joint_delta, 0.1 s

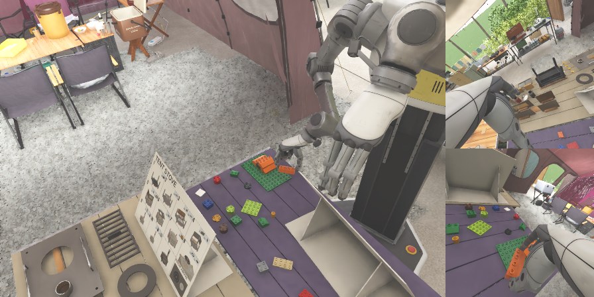R joints -30 34 -42 123 -36 -81 121, 271 -312 83, 22 10 -97, 41 -91 -1, 39, tips 12 13 134, 17 87 135, 7 49 68, -12 47 60. L joints 91 44 -59 109 67 -97 80, 659 46 625, 0 0 -100, -100 0 0, 104, tips 9 10 133, 25 -112 135, 7 -113 135, -11 -113 131. Torso joints 840. Base. Camera 1090 192 1057, -51 -54 -67, -68 73 -7

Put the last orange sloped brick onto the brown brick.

R480590512514524596488485t501518498i501483498m500500500r500499500 B500500500
